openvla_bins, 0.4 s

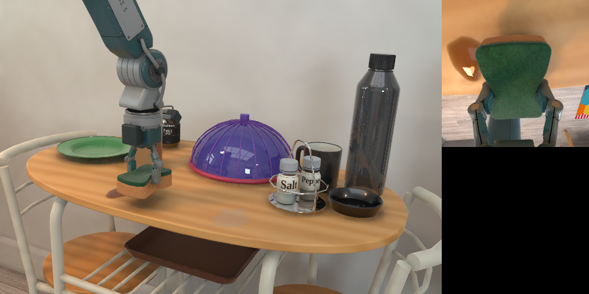R -145 55 804, -4 96 27, 89 16 -44, 44. Base. Camera 330, 5 -96 -27

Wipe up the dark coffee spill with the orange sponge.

124 133 131 129 130 129 151 128 128 128
